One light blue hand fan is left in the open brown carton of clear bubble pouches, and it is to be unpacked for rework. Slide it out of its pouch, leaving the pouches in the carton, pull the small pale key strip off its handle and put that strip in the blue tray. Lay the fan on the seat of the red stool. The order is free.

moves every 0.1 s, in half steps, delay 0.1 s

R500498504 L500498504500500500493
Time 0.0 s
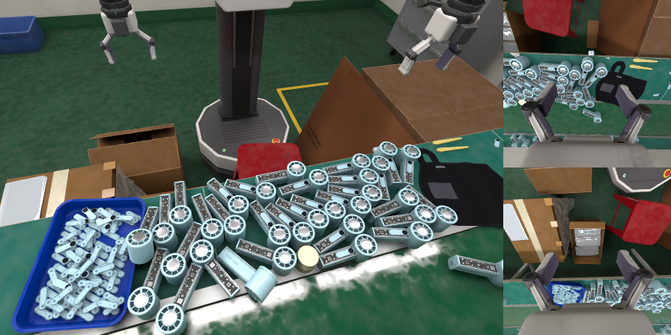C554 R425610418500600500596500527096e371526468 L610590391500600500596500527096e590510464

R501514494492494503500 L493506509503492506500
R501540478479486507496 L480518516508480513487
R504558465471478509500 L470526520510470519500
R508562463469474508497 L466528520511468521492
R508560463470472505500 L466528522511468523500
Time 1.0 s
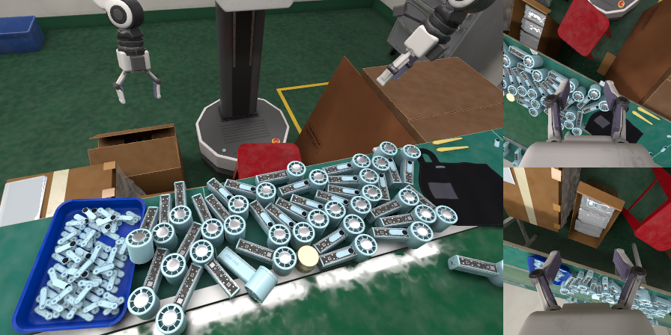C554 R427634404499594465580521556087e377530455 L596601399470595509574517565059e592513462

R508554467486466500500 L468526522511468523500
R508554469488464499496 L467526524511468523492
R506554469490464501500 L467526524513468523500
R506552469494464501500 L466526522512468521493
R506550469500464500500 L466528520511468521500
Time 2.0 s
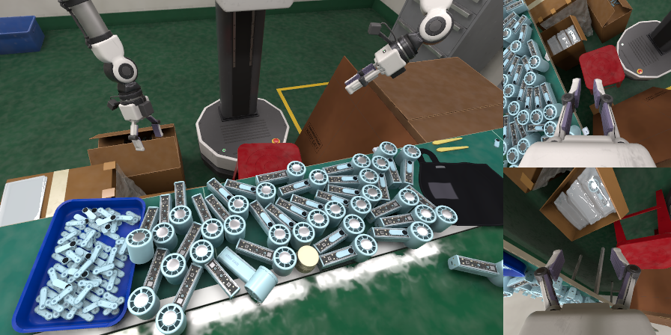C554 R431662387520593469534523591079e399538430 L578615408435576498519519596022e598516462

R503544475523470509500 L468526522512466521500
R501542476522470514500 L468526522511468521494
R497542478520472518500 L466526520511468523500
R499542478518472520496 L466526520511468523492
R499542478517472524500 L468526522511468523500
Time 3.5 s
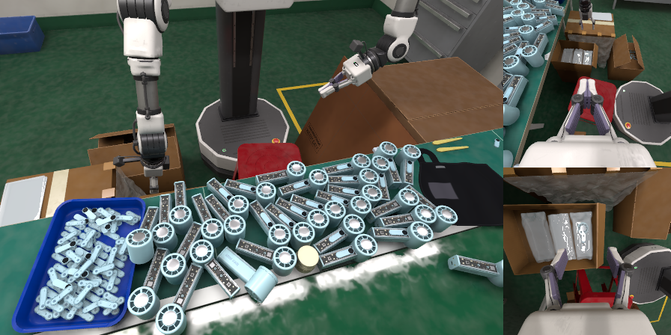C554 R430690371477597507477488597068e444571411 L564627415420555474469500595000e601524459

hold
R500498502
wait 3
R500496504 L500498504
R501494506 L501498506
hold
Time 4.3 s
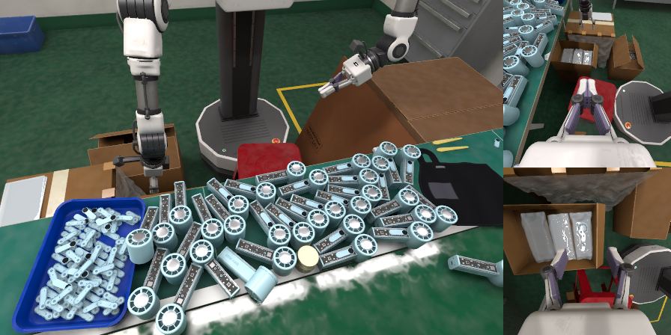C554 R430690371477597507477488597068e444571411 L564627415420555474469500595000e601524459

L500498504
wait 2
R500498502
R500504502e502514500 L500504502e498512496
R500514502e502524500 L500516502e500522496
R500528502e502536500 L500528502e500536496
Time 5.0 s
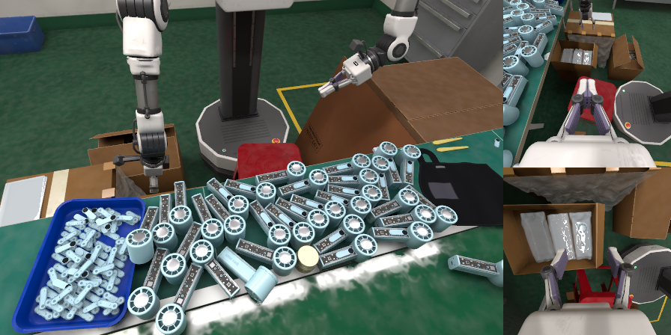C554 R430690372477597507477488597068e444571411 L564627416420555474469500595000e601524459

R500538502e502548500 L500538502e500546496
R500548502e504558502 L500548502e500554496
R500552502e504562502 L500554502e499560494
R500552504e504562502 L500554502e499558494
R500544502e502552500 L500544502e500550496
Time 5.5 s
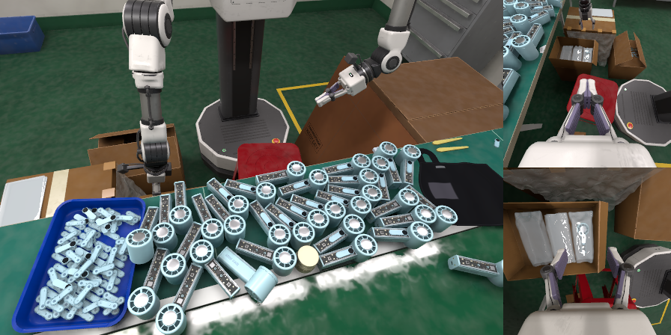C554 R430701372477597507477488597068e444582411 L564637416420555474469500595000e601534459

R500538502e502548500 L500540502e500546498
R500540502e502550500 L500542504e500548498
R500540502e502550500 L500542502e500550498
R500542502e502550500 L500542502e500550498
R500542502e502550500 L500544502e500550498
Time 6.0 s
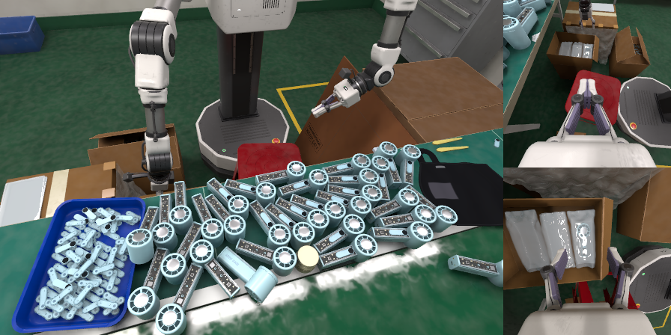C554 R430713372477597507477488597068e444593411 L564649416420555474469500595000e601546458

R500544502e502554500 L500546502e500552498
R500546502e502556500 L500548502e500554496
R500542502e502552500 L500542502e500550498
R500542502e502552500 L500542502e500550498
R500542502e502552500 L500544502e500550498
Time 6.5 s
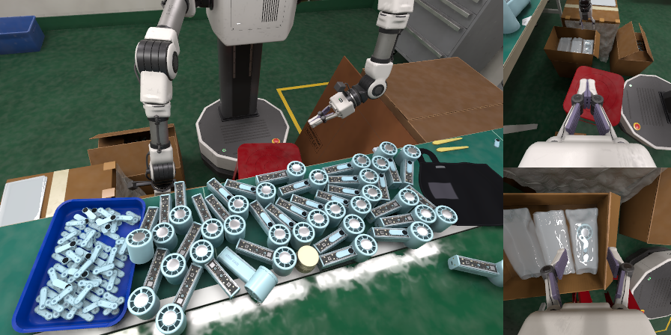C554 R430725372477597507477488597068e444607411 L564662416420555474469500595000e601560459

R500546502e502554500 L500546502e502552496
R500540502e502550500 L502542502e500548498
R500540502e502548500 L500542502e500548498
R500536502e502544500 L500538502e500546500
R500530502e500538500 L500530502e498538502
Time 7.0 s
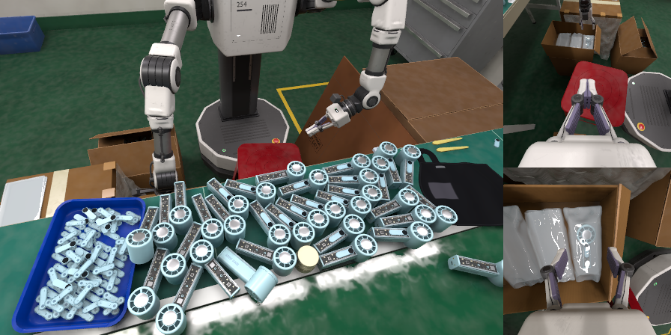C554 R430735372477597507477488597068e444616411 L564672416420555474469500595000e601569459

R500516502 L500516502e500526502
hold
hold
hold
L500502502
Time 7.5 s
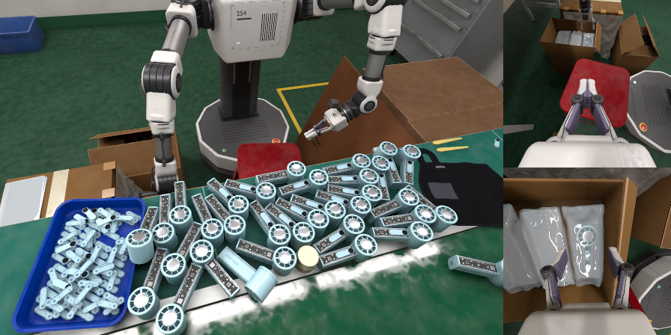C554 R430740372477597507477488597068e444620411 L564676416420554474469500595000e601573459

hold
R500500502
R496520502
R489550505
R481572508500502500500
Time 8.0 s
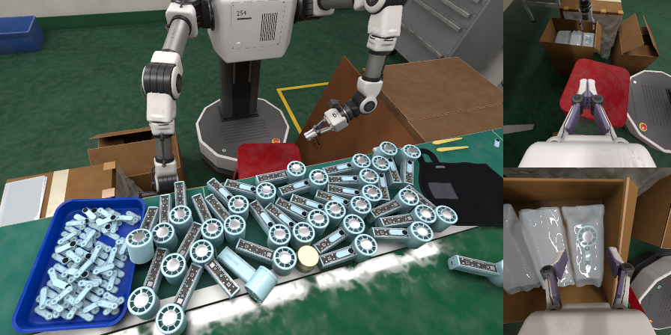C554 R430741372477597507477488597068e444622411 L564676416420555474469500595000e601573459

R479576509
R481576508
R481576510498502500500
R485560508
R491536505
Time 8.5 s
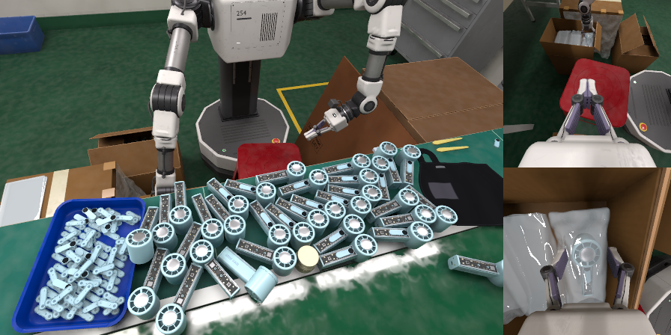C554 R425760373477597508478487597068e444643415 L564676416420555474469500595000e601573459

R496516504
hold
hold
R500500504500500500479
hold
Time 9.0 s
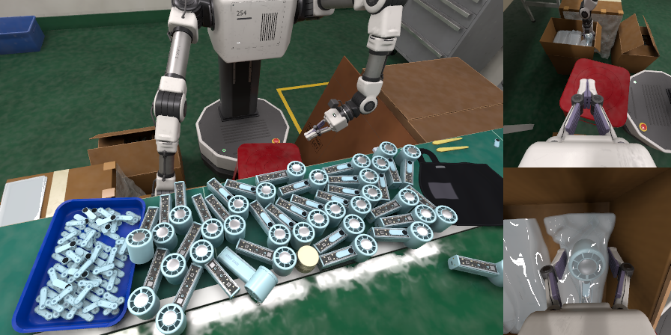C554 R424765374477597507479488597068e443650418 L564676416420555474469500595000e601573459

hold
hold
hold
hold
hold
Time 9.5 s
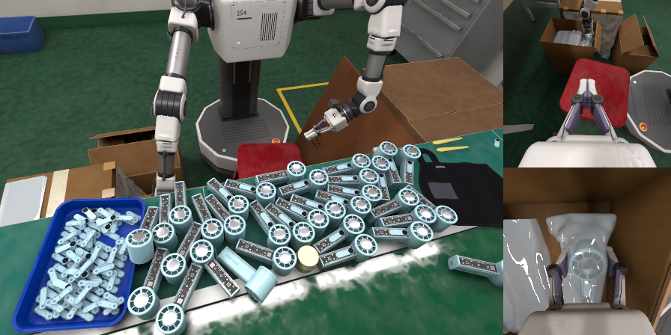C554 R424765374477597507479488597056e443649418 L564676416420555474469500595000e601573459

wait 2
R500496502
R502468500
R504436496
R507410493
R509402495
R518396500
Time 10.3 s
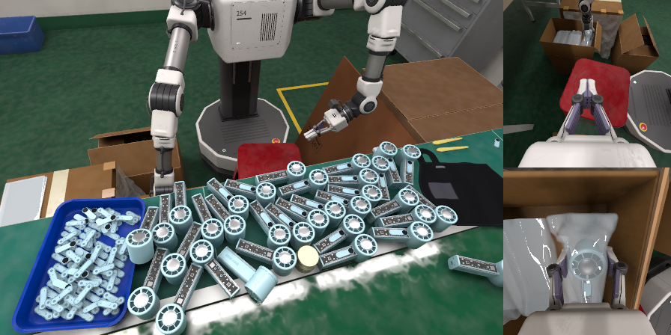C554 R424755373477597507478488597056e443637414 L564676416420555474469500595000e601573459

R529392505
R537390510
R546392513502500498500
R557402520501498492500
R571412524500498486500
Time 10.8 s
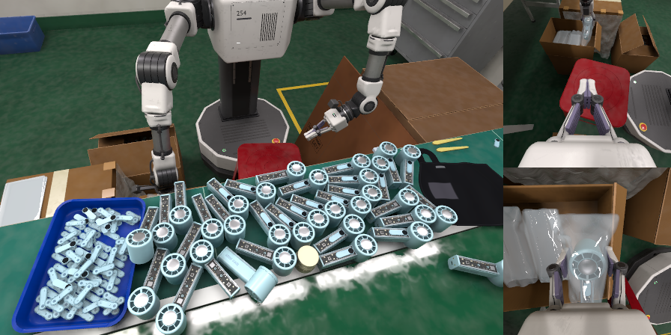C554 R431730374478597506478489597056e443609411 L564676416420555474469500595000e601573459

R584428532502498482500
R593442535501496478500
R599452539501496474500
R603458540500496470500
R603460540500496470500
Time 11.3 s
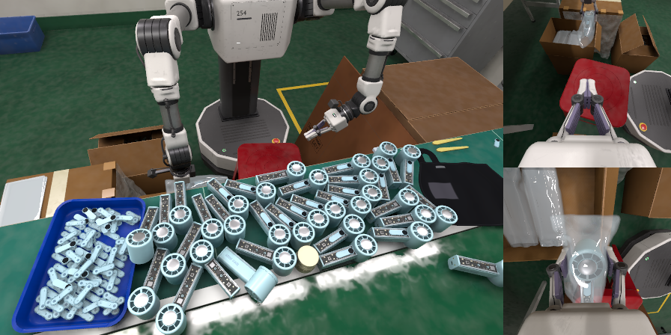C554 R452714381492600506474492596056e449589414 L564676416420555474469500595000e601573459

R603460540501494472500
R603462538501496474500
R603464538499496476500
R605468536500498482500
R607470534500498486500
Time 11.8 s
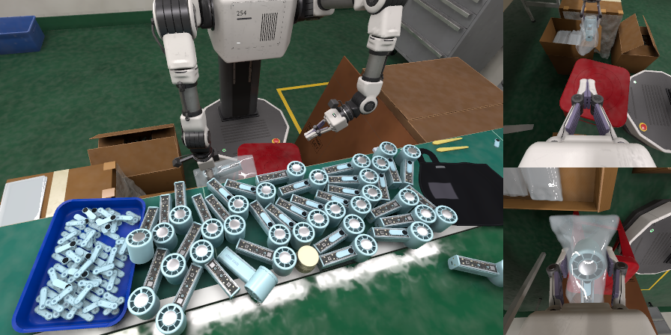C554 R477705391513599506470498595056e461579418 L564676416420555474469500595000e601573459

R610476531501498490500
R610478531
R608480532
R602480528 L500498502
R569486520
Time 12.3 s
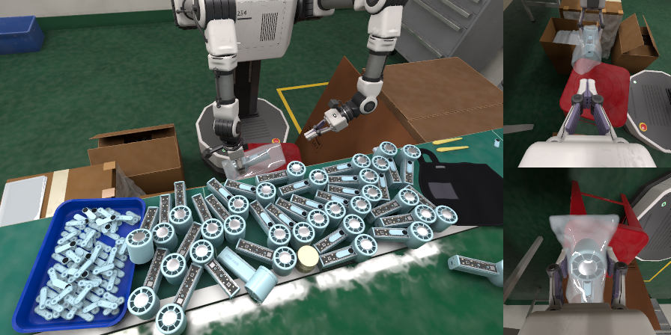C554 R504700399519598506469500595056e486574428 L564676416420555474469500595000e601573459

hold
hold
hold
hold
hold
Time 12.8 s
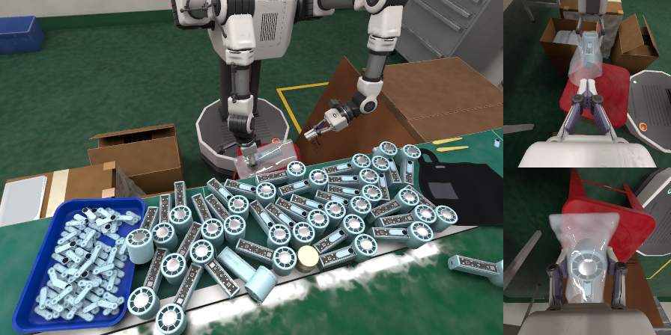C554 R512698401520598507468500595056e493574432 L564676416420555474469500595000e601573459

L488516499499500508500
R500498502500500498500 L475532497496502515500
L467538494496502517500
L465532492495502513500
L463524492497500508500
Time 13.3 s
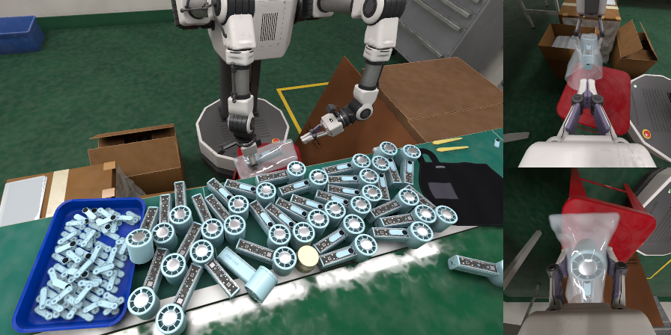C554 R512698401520598507468500595056e494574432 L561682415416548474470499595000e599581455

L461518493
L461514491
L463512490
L463510492
L467508496500500500540
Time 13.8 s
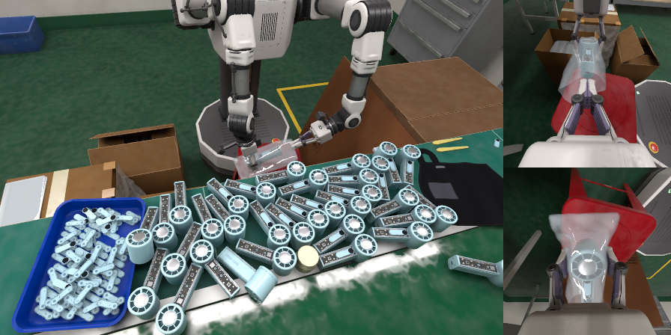C554 R512698401520598507468500595056e494574432 L551687412415545473470499595000e591587450

L478504499500500500540
L492500501500500500540
L500498500500500500530
hold
hold
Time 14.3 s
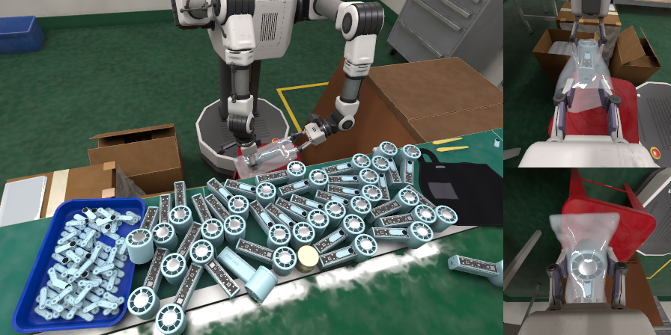C554 R512698401520598507468500595056e493574432 L547688411414545474470499595042e586588449

L496500502
L486502500
L475506497
L465508492
L461512491
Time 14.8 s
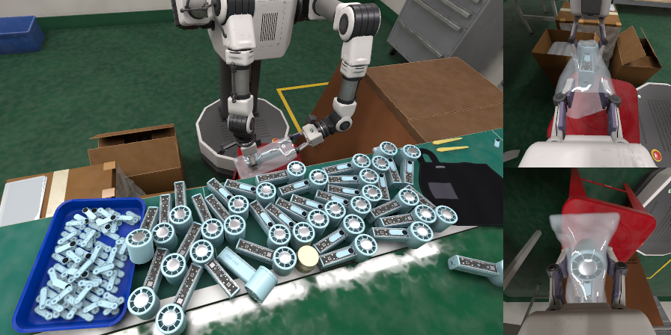C554 R512698401520598507468500595056e493574432 L544689411414545474470499595042e584589448

L459514491
L463514490
L471508493
L481506496
hold
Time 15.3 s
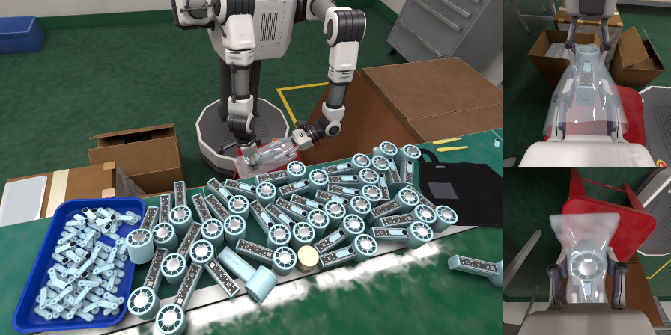C554 R512698401520598507468500595056e494574432 L535692408414545474470499596042e575593446

L498500500
hold
L498498502498500500490
L498498502498500500490
L500498502500500500490
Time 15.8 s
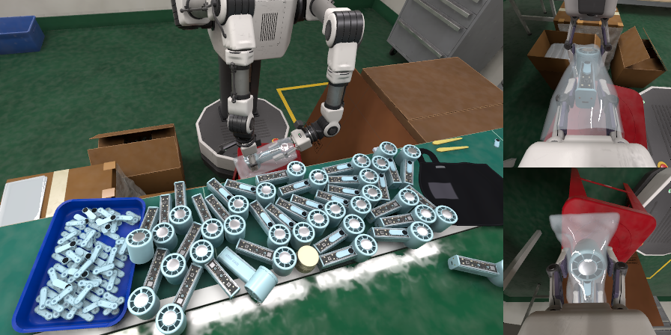C554 R512698401520598507468500595056e493574432 L534693408414544474470500595032e574593446

L500498502500500500490
L500498502500500500490
L498498502500500500490
L498498502500500500490
L500498502500500500490
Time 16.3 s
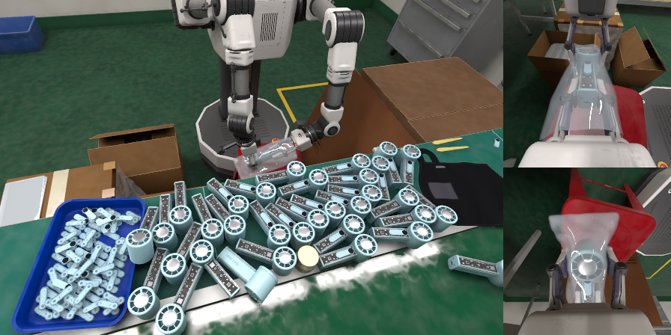C554 R512698401520598507468500595055e493574432 L534693408414545474470500595026e574593446

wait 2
R500498502500502500512
hold
R498498502500500500500
hold
R492504499
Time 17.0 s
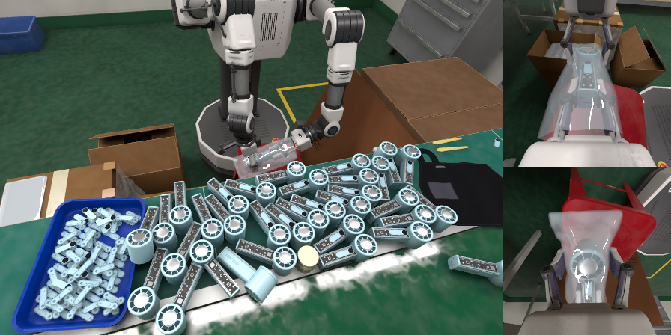C554 R512698401520598507469500595068e493574432 L534693408414545474470499596026e574593446

R477512495
R465518492
R461520491 L498498500
R461520491
R461520491
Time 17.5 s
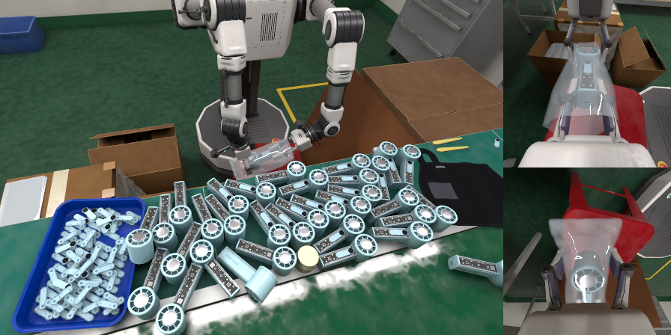C554 R507701399521598507468500595068e488576428 L534693408415545474470499595026e574593446

R469516494
R484508498
hold
hold
R500498502500500500490
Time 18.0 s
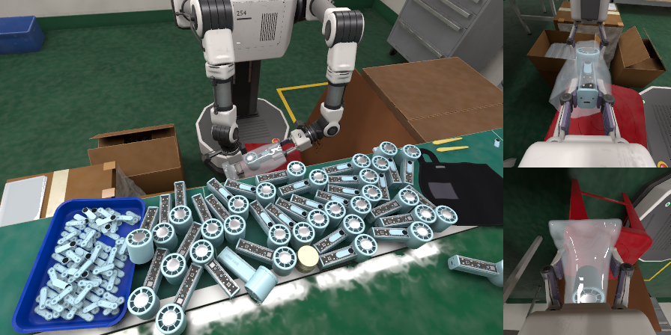C554 R501705397521598507468500595068e482579424 L534693408415545474470499595026e574593446

R500498502500500500490
R500498502500500500490
R500498502498500500490
R500498502500500500490
R500498502500500500490
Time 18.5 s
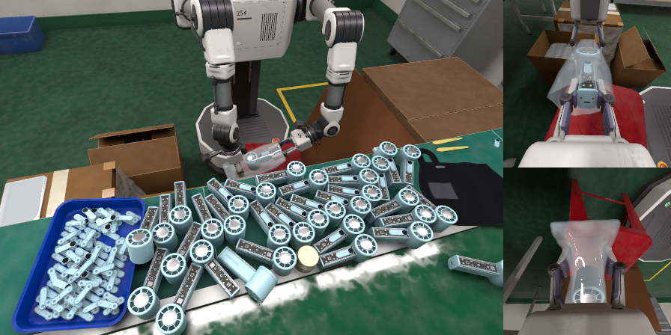C554 R501705397520598507469500595048e482579424 L534693408415545474470499596026e574593446

R500498502500500500490
R500500504500500500490
R500498504500500500490
R500498502500500500490
R500498502498500500490
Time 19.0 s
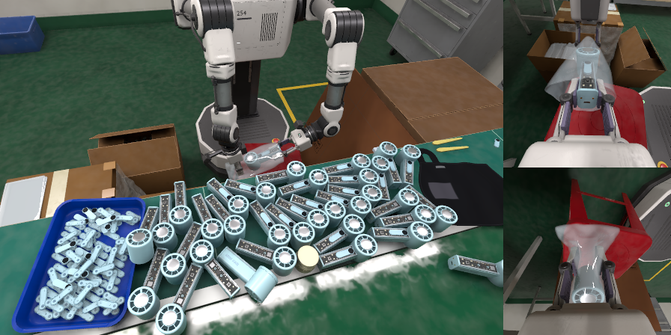C554 R501705397520598507469500595028e482579424 L534693408415545474470499595026e574593446

R500500502500500500490
R500498502500500500491
R498498502500500500495
hold
hold
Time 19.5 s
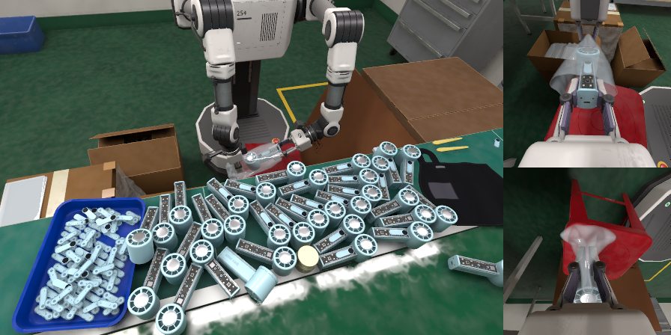C554 R501705397520598507469500595005e482579424 L534693408415545474470499596026e574593446

hold
hold
R500498502500500500490
hold
hold
hold
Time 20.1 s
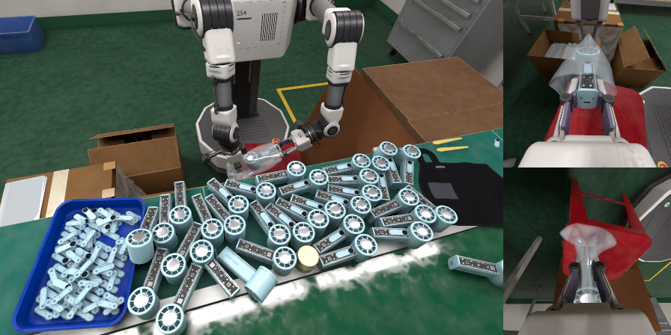C554 R501705397520598507468500595004e482579424 L534693408415545474470499595026e574593446

R473508493
R444518484
R423524479
R419524477
R413524476
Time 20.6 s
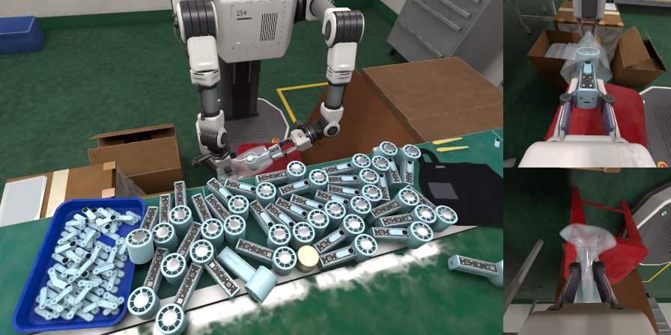C554 R490709394521597507468500595004e472581420 L534693408415545474470499595026e574593446

R406524475
R398526472498500504500
R394526468499502506500
R394526468499502510500
R394524470500502516500
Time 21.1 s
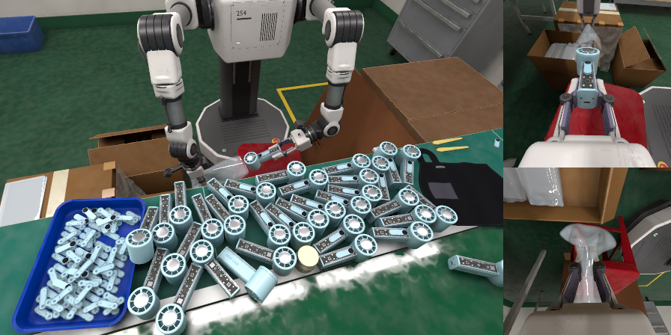C554 R465715386520598507469499595004e449589414 L534693408415545474470499595026e574593446

R392524468499502522500
R391524466499504526500
R391524464499504526500 L500494502502498496500
R393524466499504526500 L498490502501498492500
R400538469499504528500 L496486504501500490500
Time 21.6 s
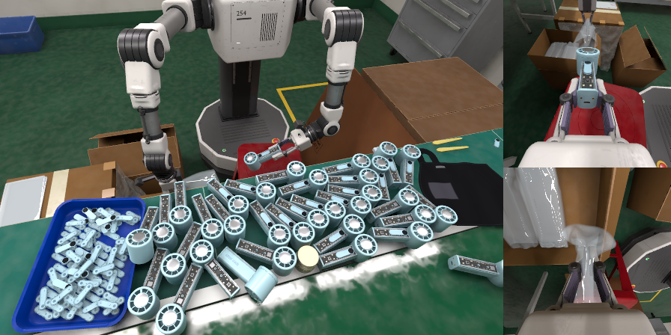C554 R439722377503600507472494596004e436598413 L534692408416547473469499595026e574593446

R414554474499506528500 L495486505501500490500
R442576483499504526500 L496486502503500490500
R471590491499504524500 L496486502503500492500
R490596499498502520500
R498592502498502516500
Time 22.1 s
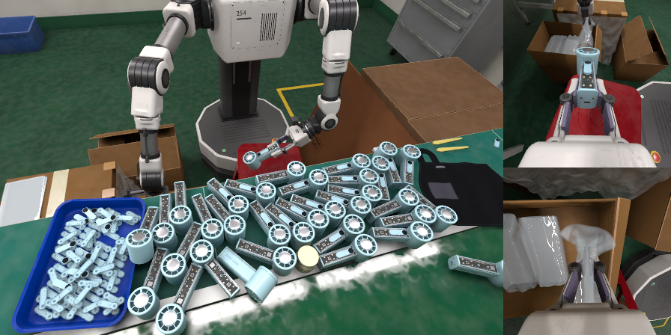C554 R423739372483598508477488597004e436617412 L533689408420555474469500595026e568586448

R500584504
R503574506
R501566508
R501560508
R502538504
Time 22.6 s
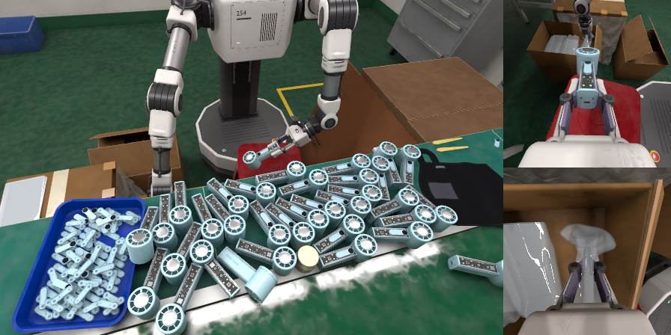C554 R422759373477597508478488597004e442640415 L533689408420554474469500595026e568585448

R502514502
hold
R500496504
hold
hold
hold
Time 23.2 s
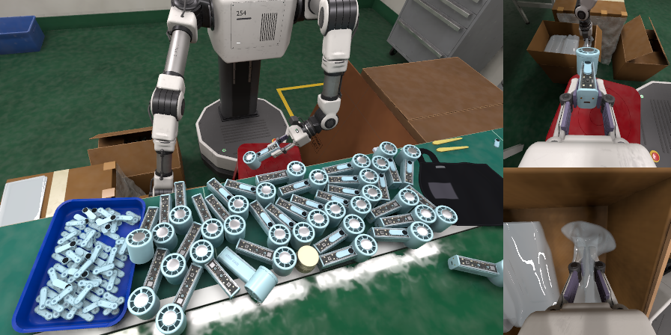C554 R422763373478597507478488597004e442646417 L533689408420554474469500595026e568586448

R500496502500500502540
R500496502500500502540
R500496502500500500540
R500496502500500500538
hold
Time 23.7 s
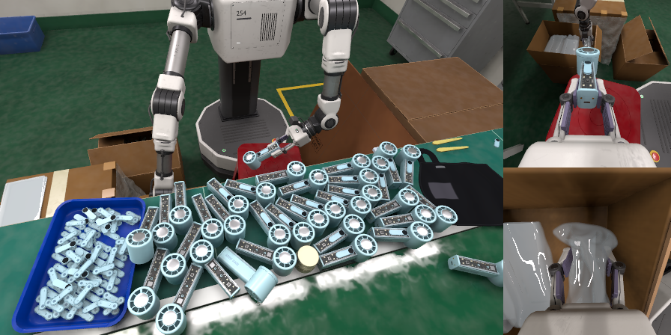C554 R422763373477597507478488597055e442647417 L533689408420554474469500595026e568586448

hold
hold
hold
R506478501
R514442498
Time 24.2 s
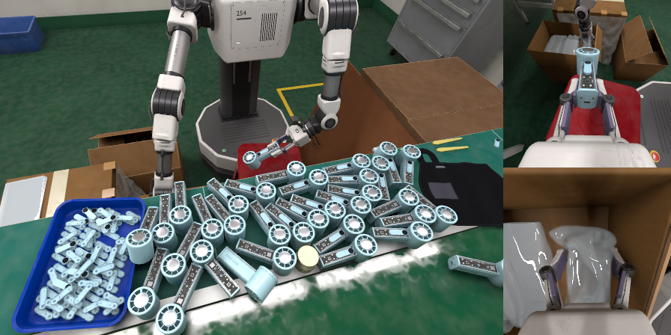C554 R422763373477597507478488597070e442647417 L533689408420554474469500595026e568586448

R522410495
R526396497
R530394502
R537392510
R546392517502500498497
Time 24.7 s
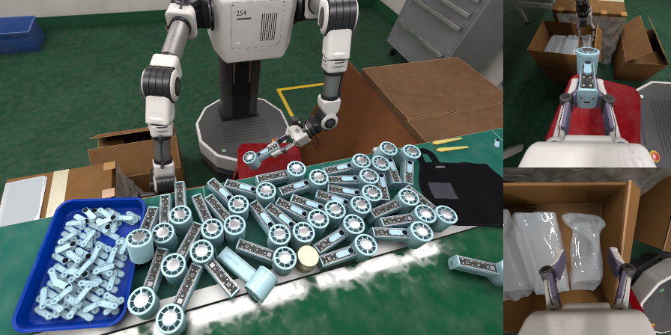C554 R429738373477597506478489597070e443618411 L533689408420554474469500595026e568586448

R553392522502500496497
R562398527503500490494
R570406530504500481500
R579414535505500473490
R585420538504498467500
